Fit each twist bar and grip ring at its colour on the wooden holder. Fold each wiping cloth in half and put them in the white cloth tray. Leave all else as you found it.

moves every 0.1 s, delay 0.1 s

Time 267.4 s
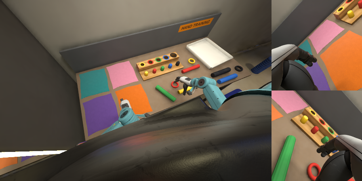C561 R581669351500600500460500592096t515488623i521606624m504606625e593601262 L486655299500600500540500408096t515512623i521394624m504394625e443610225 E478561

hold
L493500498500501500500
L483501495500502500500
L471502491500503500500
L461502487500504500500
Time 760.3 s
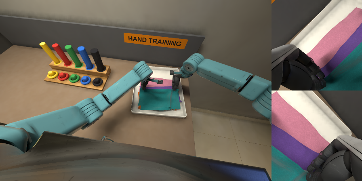C558 R559638344497592460507540591000t515532624i521545624m504545624e600565282 L511638343498598480493480402000t515462623i520447625m504446624e453597284 E509557

R501511507 L501510506
R501510507 L501509506500500500500
R501509506500500500500 L501508505e499496505
R501507504499500500500 L500507504e496496507
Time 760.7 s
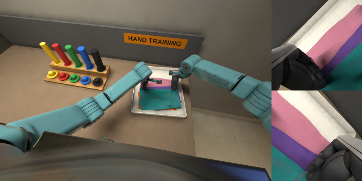C558 R560643347497591458507542591000t515532624i521545624m504545624e596567284 L511642346498598479493479403000t515462623i520447625m504446624e454596285 E509557

R500505503 L499505503e496497506
R500503502
hold
L500500500
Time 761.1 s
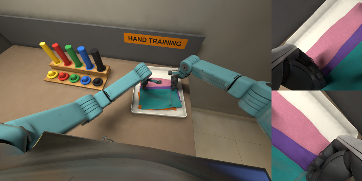C558 R560645348497590458507543590000t515532624i521545624m504545624e593568285 L511644347498598479492479402000t515462623i520447625m504446624e452595287 E509557

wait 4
Rt501506499i499502501m500504501 Lt500498499i500500499m500498500
Rt500499500i500513502m500513501 Lt500506501i501492501m500491501
Rt500494500i500521501m500516501 Lt500512501i501486501m500487501
Rt500492501i500519501m500519501 Lt500512501i500486501m500488501
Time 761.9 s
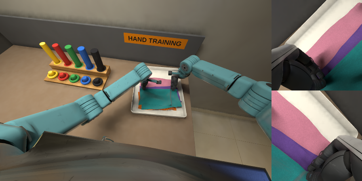C558 R560645348497591458507542590001t515534624i521548625m504550625e593568285 L511644347498598479492479402002t516462623i521446625m504444625e452595287 E509557

Ri500513500m500512501 Lm500493500
Rt500497500 Li500497500
Rm500502500
hold
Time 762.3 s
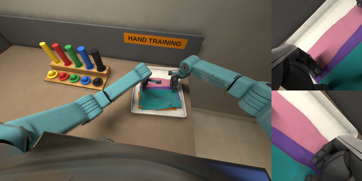C558 R560644348497591458507542590027t515526624i521568626m504568626e593568285 L511644347498598479492479402026t515474624i521432626m504432625e452595287 E509557

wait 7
R500496502 L500496502
R501492505501500500500 L499492505
R502487507503500500500 L499488507
R503484505504500500500e509489500 L498486506501500500500
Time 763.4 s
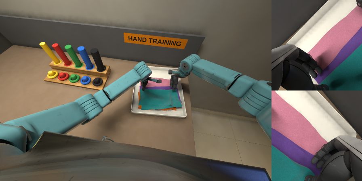C558 R560643349497591458507542591027t515526624i521568626m504568626e593567285 L511642348498598479493479402027t516474624i521432626m504432625e453594288 E509557

R504481501505500499500 L497484503502500500500
R504481497506500499500 L496483500503500500500
R504481495507500500500 L495483498503500500500
R505482494507500500500 L494484497503500500500
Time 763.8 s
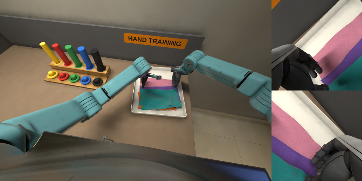C558 R561636350498594465507535593027t515526624i521568626m504568626e599563284 L510635349499598482492482402027t516474624i521432626m504432625e451594289 E509557

R505484491507500499500 L493485495503500500500
R506486487506500499500 L493487492503500499500
R506490484505500500500 L492490489503500500500
R507493482505500500500 L491492487502500500500
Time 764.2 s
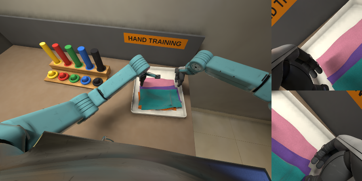C558 R563629346498597475507525597027t515526624i521568626m504568626e608561278 L507629347499599487492487401027t516474624i521432626m504432625e447595288 E509557

R507495481505500499500 L490494486502500500500
R506495481504500499500 L490495486502500500500
R506496481504500500500 L490496485502500500500
R507496482504500500500 L490496485502500500500
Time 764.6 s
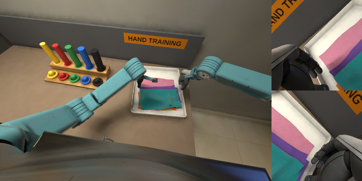C558 R566626339499598483508517598027t515526624i521568626m504568626e615560271 L503626341499600490492490401027t516474624i521432626m504432625e442598284 E509557

R507496482504500500500 L491496486502500500500
R506496482504500500500 L491496486502500500500
R506496481504500499500 L490495486502500500500e486503494
R506495481504500499500 L490496485502500500500
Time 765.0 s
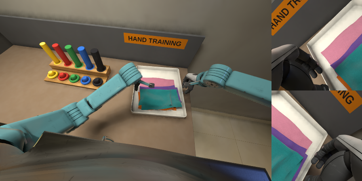C558 R569624332499599489508511599027t515526624i521568626m504568626e621559263 L499624335500600494492494400027t516474624i521432626m504432625e437601281 E509557

R506496481504500500500 L490496485502500500500
R506496481504500500500 L491495486502500500500
R506496484504500500500 L491496488502500500500
R506497486503500500500 L492497489502500500500
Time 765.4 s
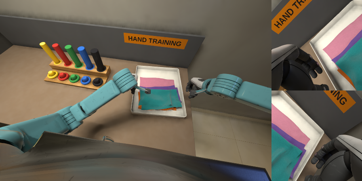C558 R572622324500600496508504600027t515526624i521568626m504568626e626558255 L495622329500600498492498400027t516474624i521432626m504432625e432602277 E509557

R504498489502500500500 L494498491
R503498492502500499500 L496498494501500500500
L498499497
R500500498
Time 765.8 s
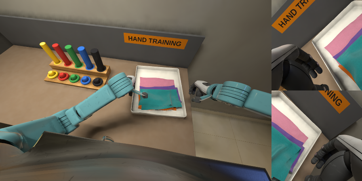C558 R574621319500600500508500600027t515526624i521568626m504568626e629557249 L492621325500600500492500400027t516474624i521432626m504432625e429603275 E509557

hold
hold
R498503501501498500500 L504502499500498500500t500503500i500497500m500498500
R494506502502496501500 L508506497501496500500t500505500i500495500m500496500
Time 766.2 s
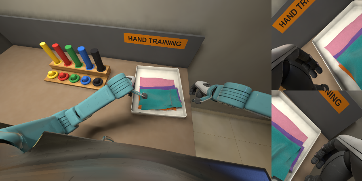C558 R574621319500600500508500600027t515526624i521568626m504568626e629557249 L492621325500600500492500400027t516474624i521432626m504432625e428603275 E509557

R490509503504494501500e498503503 L511509495502495501500m500496500
R488510503505493500500 L513510495503494501500
R488511504505493500500 L515511495503493500500
R488512504505493501500 L515512495503493500500
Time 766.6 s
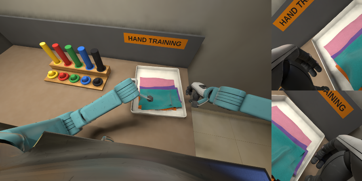C558 R571624320499600505500495600027t515526624i521568626m504568626e628558250 L496624324499600503499503400035t515478624i521428626m504428625e433605273 E509557

R488512503506493501500 L515512495503493500500
R487511503506493500500 L515512494503493500500
R487512503505493500500 L514512494503493500500
R488512503505493501500 L514512495502493500500
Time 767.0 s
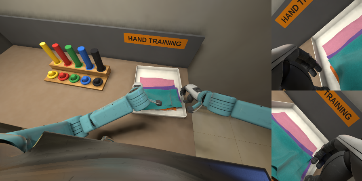C558 R565629321498599513489487599027t515526624i521568626m504568626e626562251 L503629322499600507510507401036t515479624i521427626m504428625e441606270 E509557

R489513503505493501500 L513513495502494500500e514501496
R490514502505494500500 L511514495503494500500e512501496
R492515502504495500500 L509516496503495500500
R494516501503496501500 L507518496502495500500
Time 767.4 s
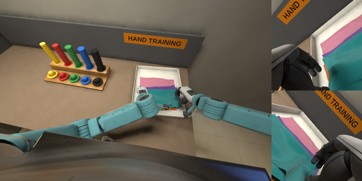C558 R561634323496598519481481596027t515526624i521568626m504568626e624567251 L508634320498600510518510402036t515479624i521427626m504428625e447607268 E509557

R495515501503497501500 L505516497501496500500
R496513501502497501500 L504514498501497500500
R497510500502498501500 L503511498501498500500
R497507500 L502508498501499500500
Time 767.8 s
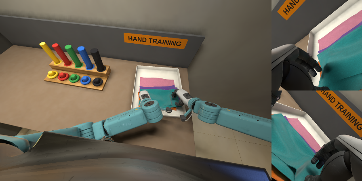C558 R558641323493597523475476594027t515526624i521568626m504568626e622571251 L511642319496599512526513404036t515479624i521427626m504428625e450608265 E509557

R498504500501499500500 L501504499
hold
hold
hold
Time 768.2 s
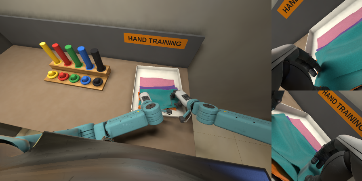C558 R557643324493597525474474593027t515526624i521568626m504568626e622573250 L511644318496599513526514405036t515479624i521427626m504428625e451608264 E509557

R501501500 L500502500
R500502500 L500503501
R500504500 L500505501
R500505500 L500506500
R500505500 L500506500
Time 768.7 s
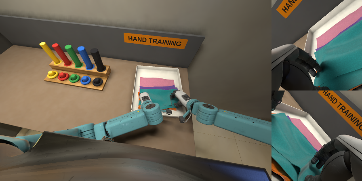C558 R557644324493597525474474593027t515526624i521568626m504568626e621573250 L511645318496599513526514405036t515479624i521427626m504428625e451608264 E509557

R500505500 L500506500501499500500
R500504500 L500505500
R500503500500501499500t500499501 L501503500500500500500
Rt499499501
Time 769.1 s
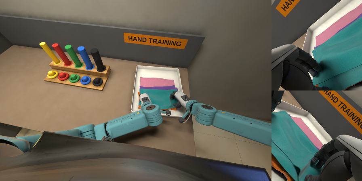C558 R557645323493597525474474593026t516527624i521568626m504568626e621574250 L511647318496599514527514405036t515479624i521427626m504428625e451608263 E509557

R500501500500500500500
hold
Rt499498500
hold
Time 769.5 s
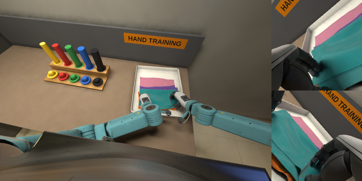C558 R557646323493597525474474593027t515526625i521568626m504568626e621574250 L512648318496599514527514405036t515479624i521427626m504428625e451608263 E509557

hold
L500501500
hold
R500501500 L500501500
L500501500
L500502500
Rt498498500
hold
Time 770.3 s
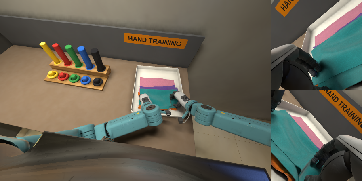C558 R557646323493597525474474593027t515526624i521568626m504568626e621574250 L512648318496599514527514405036t515479624i521427626m504428625e451608263 E509557

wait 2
R501501500t499498500 Lt500500501
R502501500
R504500500
R505501500 Lt500501500
R505501500
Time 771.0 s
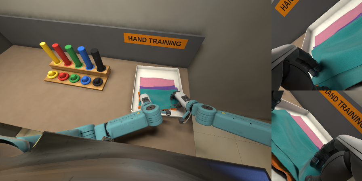C558 R558646323493597525474474593027t515526624i521568626m504568626e621574250 L512648319496599513527514405035t515478625i521427626m504428625e451608263 E509557

R505501499 L499501500
R505501499
R505501499t500499501
R505501499
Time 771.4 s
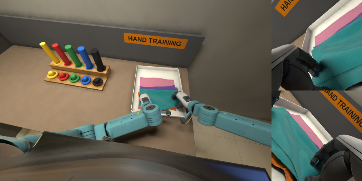C558 R560646323493597525474474593028t515525624i521568626m504568626e622574249 L511648318496599513527514405036t515479625i521427626m504428625e451608263 E509557

R505501499
R505501500 Lt499501500
R504501500
R504501500
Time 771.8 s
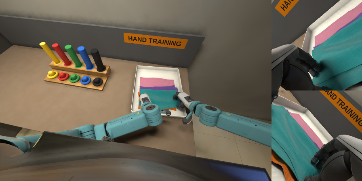C558 R562647323493597525474474593028t515525625i521568626m504568626e622573248 L511648318496599513527514405036t516478625i521427626m504428625e451608263 E509557

R503501500
R502501500
Rt500500499
hold
Rt500500499
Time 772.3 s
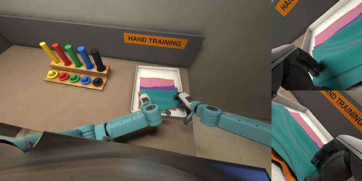C558 R563647323493597525474474593028t515525625i521568626m504568626e623573247 L511648318496599513527514405036t516478624i521427626m504428625e451608263 E509557

hold
R500500500
Lt498501500
L500501501499500500500
Rt500500501 L500501501498500500500
L500502501497500499500
L499502501497500499500t499501500
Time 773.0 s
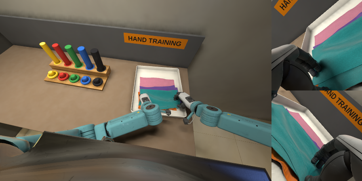C558 R563647323493597525474474593028t515525624i521568626m504568626e623573247 L511648319496599512527512405036t515479624i521427626m504428625e451608263 E509557

L499501501497500499500
L499501501497500499500
L500501500498500500500
L500501500
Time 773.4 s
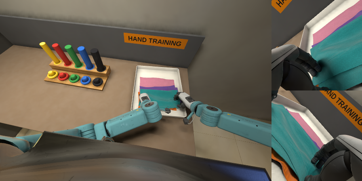C558 R563647323493597525474474593027t515526625i521568626m504568626e623573247 L511649319498600507527508404036t515479624i521428626m504428625e451608264 E509557

hold
Rt500500499
Li500501499
Lt500501499
Lt501501500
L500501500
Rt500500501 Lt501497500m500501500
L500501500t501492499i500504500m500502500
Lt501487498i499507499m500504499
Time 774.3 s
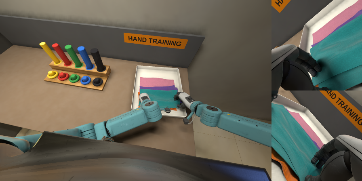C558 R563647323493597525474474593027t515526624i521568626m504568626e623573247 L511649319498600507527507404036t515479624i521428625m504428625e451608264 E509557

Lm500504499
Lt500495499
Lt500498500m500502500
L500501499t500499500i500502500m500502500
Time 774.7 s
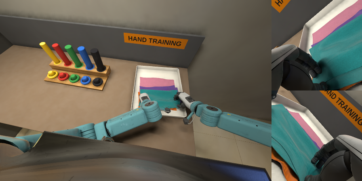C558 R563647323493597525474474593027t515526625i521568626m504568626e623573247 L511649319498600507527507404020t516468622i520434624m504432624e451608264 E509557

Lm500502500
L501502498t500498500i500503500m500502500
Rt500500499 L501502497t500498500m500502500
L501502497t500498500i500503500m500502500
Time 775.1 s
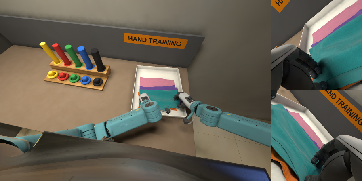C558 R563647323493597525474474593027t515526625i521568626m504568626e623573247 L511649318498600507527507404017t516467623i520434624m504434624e451608263 E509557

L501502497t500498500i500504500m500502500
L501502497t500498500m500502500
Rt500500501 L501502496t500498500i500505499m500502500
Lt500497500i500505499m500503500
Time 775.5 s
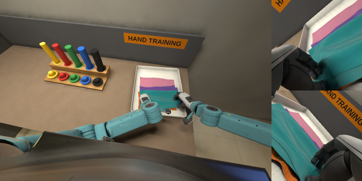C558 R563647323493597525474474593027t515526624i521568626m504568626e623573247 L512649318498600507527507404014t516465623i520435625m504436624e451608263 E509557

hold
L500501498i500505499
Lt500499500i500503500m500502500
Lt500501500i500501500
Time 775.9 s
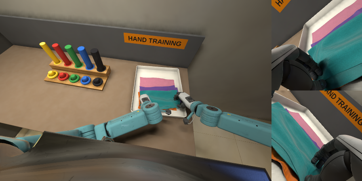C558 R563647323493597525474474593027t515526625i521568626m504568626e623573247 L512649317498600507527507404009t516463623i521439624m504438624e451608263 E509557

Lt500502501
Lt500503501
Rt500499500 Lt500503501i501499501
Rt500499499
R500499500 L500500500t500503501m500500501
R500495500 L500496500
R500491500 L500491500
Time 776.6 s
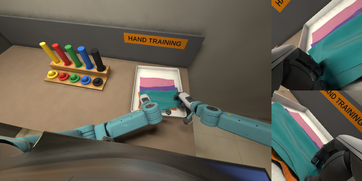C558 R563647323493597525474474593027t515526624i521568626m504568626e623572247 L512649317498600507527507404011t516465624i521439625m504439625e451608263 E509557

R500487500 L500486500m500501500
R500485500t500501501 L500483500500501500500t500504500i500498500m500497500
R501483499499501500500 L497482500500502500500m500497500
R501488499 L497488500
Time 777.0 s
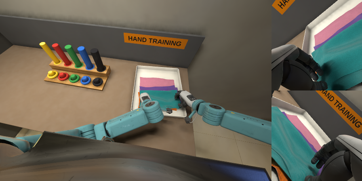C558 R563642323493597525474474593028t515525624i521568626m504568626e624570247 L512644317498600507527507404014t516467624i521438625m504439625e451608263 E509557

L498495500
hold
hold
R501496498499501500500t500498500i500502500m500501500 L497496499500502500500t500503500i500497500m500497500
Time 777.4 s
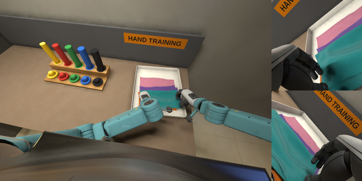C558 R563639322493597524475475594027t515526625i521568626m504568626e625568247 L511640316498600507525507404019t515470624i521437625m504436625e451608264 E509557

R503492495498503500500t500492500i500507500m500507500 L494491498500503500500t500508500i500491500m500492500
R505488492498504499500t500487500i500513500m500512500 L491487497500505500500t500513500i500486500m500487500
R505485491498504499500t500483500i500516500m500516500 L489485497500506500500t500517500i500483500m500484500
R505484490497505499500t500485500i500515500m500515500 L488484497500506500500t500518500i500482500m500483500
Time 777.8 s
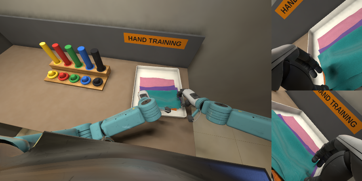C558 R565636320495597522478477595040t515520625i521574626m504574626e627566246 L509637316498600507521507403033t515477624i522429625m504429626e448608264 E509557

R505485490497505500500 L487484496500506500500m500487500
R505486489497505500500 L487485495500506500500
R505486487497505500500 L486485493500506500500t500503500
R505486486497506499500 L486486492500506500500
